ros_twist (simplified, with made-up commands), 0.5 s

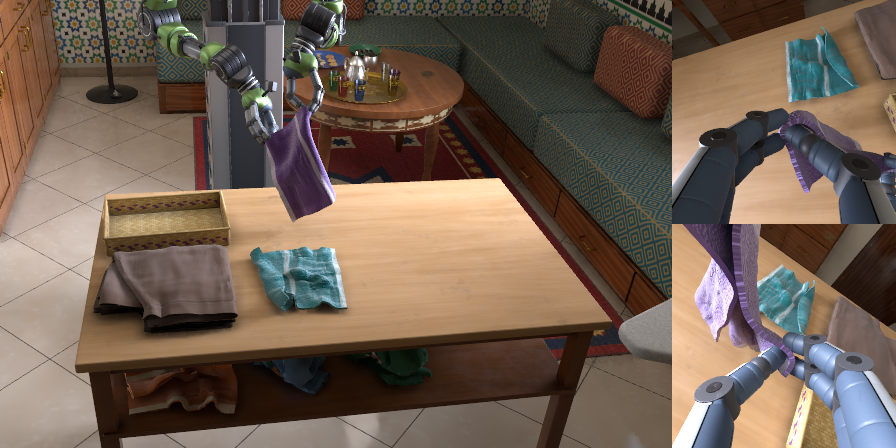R 459 -28 229, 84 9 -54, 38 -81 45, 0, tips 0 -7 147, 12 7 148, -12 7 148. L 510 72 329, 70 7 -71, -24 -92 -32, 0, tips 0 9 146, 12 -5 148, -12 -6 147. Base. Camera 2193 -341 1036, -82 25 -52, 26 97 5

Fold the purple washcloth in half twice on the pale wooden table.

right_twist: {linear: {x: 0.020, y: -0.019, z: 0.019}, angular: {x: -0.10, y: 0.08, z: 0.29}}
right_gripper: {position: 0.001}
right_thumb: {thumb_x: 0.000, thumb_y: 0.000, thumb_z: 0.000}
right_index: {index_x: 0.000, index_y: 0.000, index_z: 0.000}
right_middle: {middle_x: 0.000, middle_y: 0.000, middle_z: 0.000}
left_twist: {linear: {x: 0.014, y: 0.012, z: -0.008}, angular: {x: 0.03, y: -0.12, z: -0.63}}
left_gripper: {position: 0.000}
left_thumb: {thumb_x: 0.000, thumb_y: 0.000, thumb_z: 0.000}
left_index: {index_x: 0.000, index_y: 0.000, index_z: 0.000}
left_middle: {middle_x: 0.000, middle_y: 0.000, middle_z: 0.000}
cmd_vel: {linear: {x: 0.000, y: 0.000}, angular: {z: 0.000}}
